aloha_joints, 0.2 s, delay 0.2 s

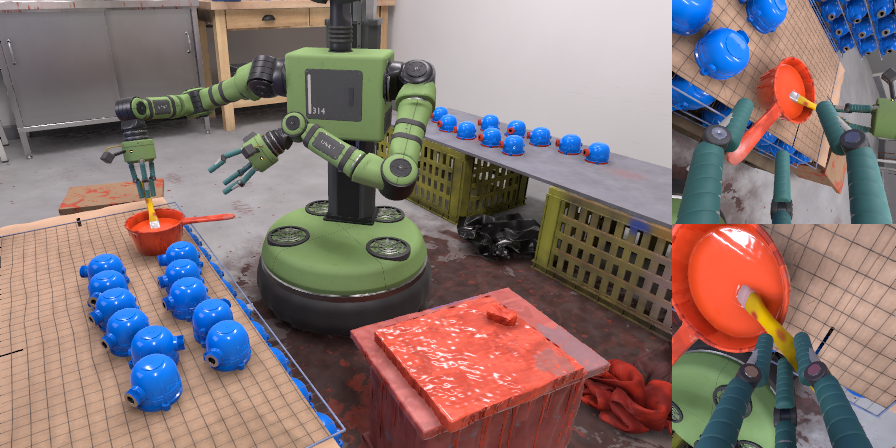R joints -45 60 52 111 -97 87 -12, 315 -489 292, 22 18 -96, 19 -97 -14, 22. L joints 53 4 -78 118 24 -67 -51, 364 -226 372, 37 -75 -54, 24 -49 84, 61. Torso joints 273. Camera 1415 344 807, -87 -23 -43, -25 97 0
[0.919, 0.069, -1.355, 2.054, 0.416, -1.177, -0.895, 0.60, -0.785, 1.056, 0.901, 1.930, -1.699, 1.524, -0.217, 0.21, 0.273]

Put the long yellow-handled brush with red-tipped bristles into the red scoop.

[0.919, 0.069, -1.355, 2.053, 0.416, -1.177, -0.895, 0.60, -0.780, 1.051, 0.873, 1.919, -1.704, 1.496, -0.228, 0.00, 0.273]
